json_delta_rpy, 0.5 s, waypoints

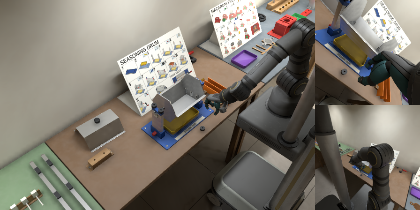R 254 295 131, 0 0 -100, 100 -6 0, 21, tips 13 16 104, 12 63 106, 5 36 63. Base. Camera -236 1101 1116, 50 -48 -72, -70 -72 -1

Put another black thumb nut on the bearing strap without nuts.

{"arm": {"position": {"x": 14.0, "y": 26.7, "z": -87.7}, "rotation": {"roll": 0.1, "pitch": 0.3, "yaw": 4.0}, "thumb": {"thumb_x": 0.1, "thumb_y": -0.2, "thumb_z": 0.0}, "index": {"index_x": 0.0, "index_y": 0.1, "index_z": 0.0}, "middle": {"middle_x": -0.8, "middle_y": 0.2, "middle_z": -0.3}}, "base": {"forward": 0.0, "left": -0.2, "turn_left": 0.0}}
